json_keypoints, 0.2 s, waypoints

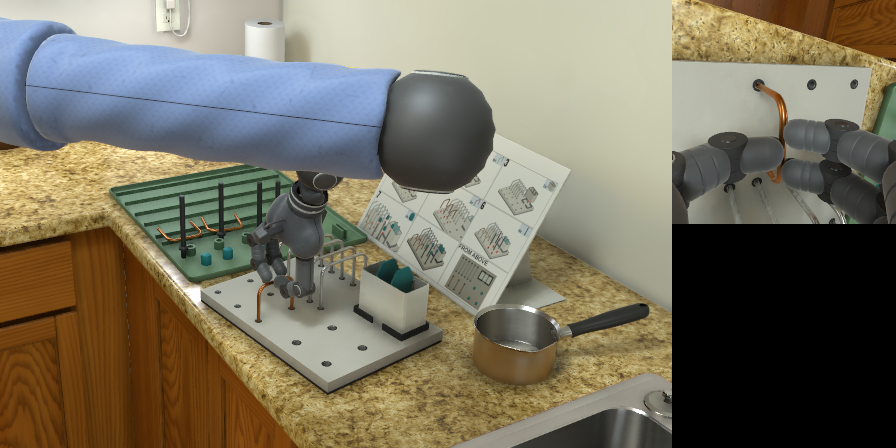R 568 -332 90, 9 39 -92, 22 89 40, 0, tips 0 -12 159, 15 9 160, -15 9 160. Base. Camera -488 -1189 839, 74 52 -43, 59 -81 4
{"arm": {"points": [556.5, -378.3, 199.7, 565.4, -340.5, 85.8, 569.7, -322.7, 93.8], "thumb": [0.0, -11.9, 158.9], "index": [15.2, 8.8, 159.7], "middle": [-15.2, 9.0, 159.7]}, "base": [0.0, 0.0, 0.000]}

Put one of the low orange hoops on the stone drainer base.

{"arm": {"points": [558.8, -371.8, 198.9, 565.3, -340.7, 82.7, 569.8, -322.4, 89.6], "thumb": [0.0, -7.9, 156.9], "index": [15.2, 4.8, 157.7], "middle": [-15.2, 5.0, 157.7]}, "base": [0.1, 0.1, 0.001]}
